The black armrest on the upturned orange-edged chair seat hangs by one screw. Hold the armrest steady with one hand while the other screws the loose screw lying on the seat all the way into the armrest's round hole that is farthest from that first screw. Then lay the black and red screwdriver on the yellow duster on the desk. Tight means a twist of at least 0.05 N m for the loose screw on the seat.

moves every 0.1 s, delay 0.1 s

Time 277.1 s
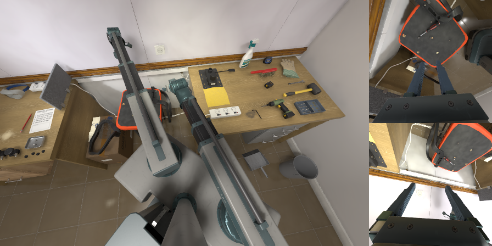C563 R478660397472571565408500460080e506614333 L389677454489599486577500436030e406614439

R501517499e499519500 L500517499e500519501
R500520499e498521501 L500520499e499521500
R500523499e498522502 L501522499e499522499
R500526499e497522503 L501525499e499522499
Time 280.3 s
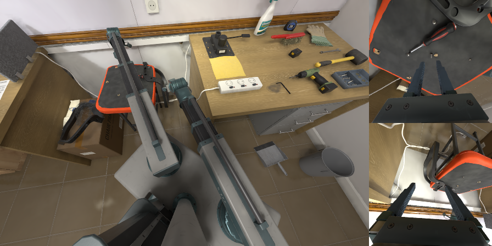C563 R474655390472572564408500460080e502610327 L385672447490599487578500437030e402610432

R500522499e500522500 L500524499e500522500
R500521499e500522499 L500522499e500522501
R500518499e500522498 L500519499e501522502
R501514499e500517499 L501514500e501517501
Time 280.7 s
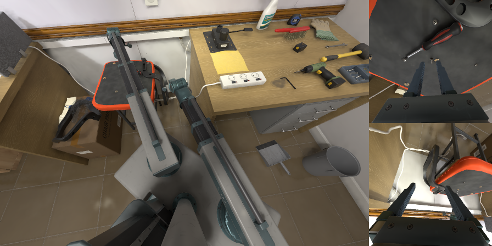C563 R476656395472571564408500460080e505610331 L388674451490599487577500437030e404610436

R500509499e500511500 L501509500e500511501
R500505500e499507501 L500504499e500507500
Re499503501 L500501499
L500498499
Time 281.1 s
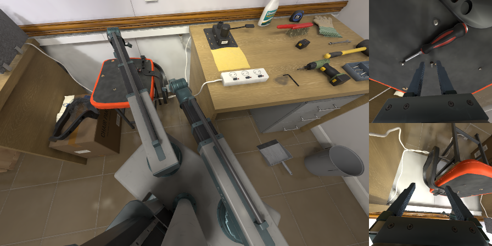C563 R479655393472571565408500461080e507610329 L391672451489598486577500436030e408610436

hold
R501499499
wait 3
R500499499
L500499499
R500500499 L500500499
R500501499 L500500499
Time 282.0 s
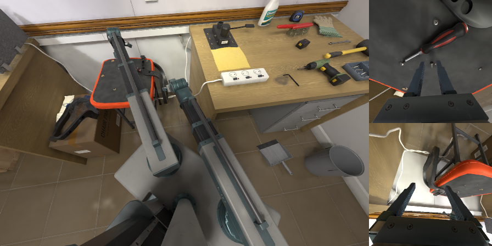C563 R480655393472571565408500461080e508610329 L391672451489599487577500436030e408610436

R500501499 L501500500
R500501499 L501500500
R500501500 L500500500
R500502500 L500501499
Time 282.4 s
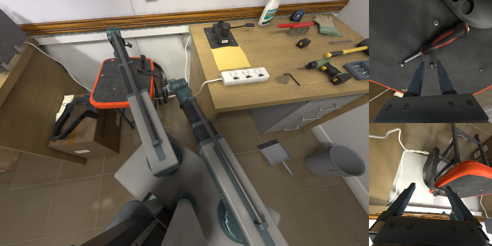C563 R473658395471571565409500460080e502613331 L385676451489598486578500437030e402613437

R500503499 L500502499
R501503499 L500502499
R501502499 L500502499
R500503499 L500502499
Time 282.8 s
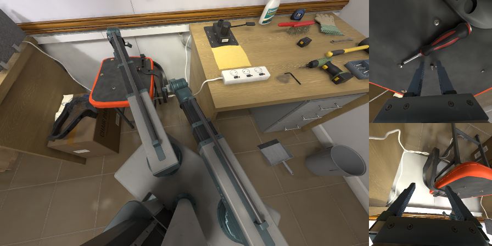C563 R474658395471571565409500460080e502613331 L385676451489598486578500437030e402613437

R500503499 L501502500
R500503500 L501502500
R501503500 L500502499
R500504499 L500503499
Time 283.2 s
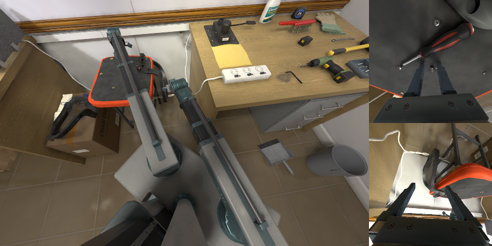C563 R478654393472571565408500460080e507609329 L389672450489599486578500437030e406609435

R500504499 L500503499
R500498500e500499501 L500498500e499499500
hold
hold
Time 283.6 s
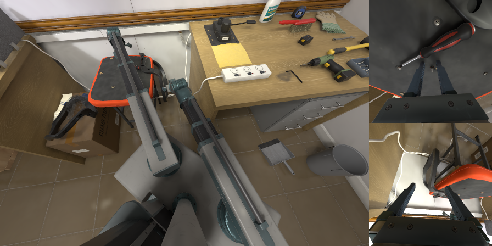C563 R473654395471571565408500460080e502610331 L384672451489599487578500437030e401610437

L500498499
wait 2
L500498496
L499498494500500500470
hold
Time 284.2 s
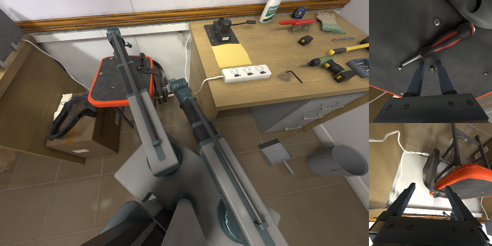C563 R476652395473571566408500462080e503608330 L388670453489599487576500435030e405608438

hold
hold
hold
hold
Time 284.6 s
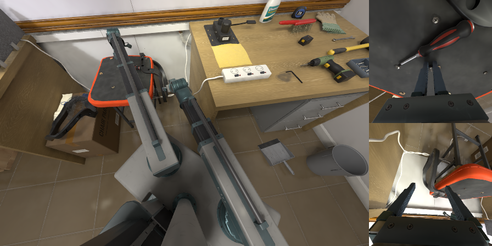C563 R476652395473571566408500462080e503608330 L388670452489599487576500435011e405608437

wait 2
R500497500 L499496498
R500492500e500493501 L499491498e499493501
R501483499e500485500 L500482499e500485501
R501477499e500479500 L501476500e500479502
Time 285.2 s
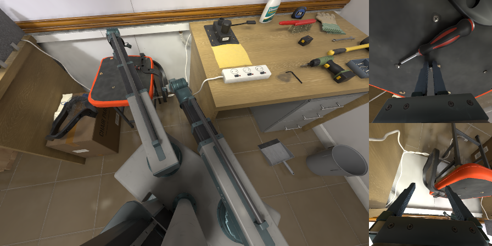C563 R478653393472571565408500460080e507609329 L389671448489599487578500437011e406609433

R500476499e500478500 L501475500e500478501
R500482499e499483500 L501481500e499483501
R500490499e499492500 L500489499e499492501
L500496499
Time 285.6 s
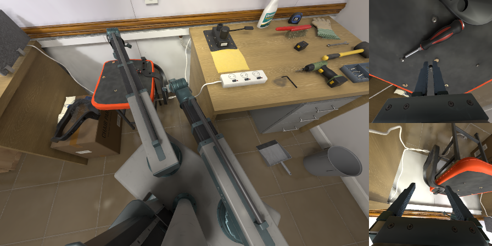C563 R477653396472571565408500460080e506609332 L389671452489599487577500436011e406609437

hold
hold
hold
L501499501506501502500
L502499503514502505500
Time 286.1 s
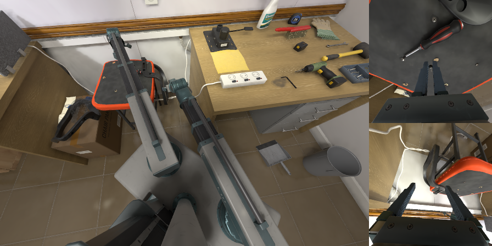C563 R477654396472571565408500460080e506609332 L389672452489599488577501436011e406609435

L503495504523503507500
L506490506528503507500
L518487504529501499500
L530486502526499489500
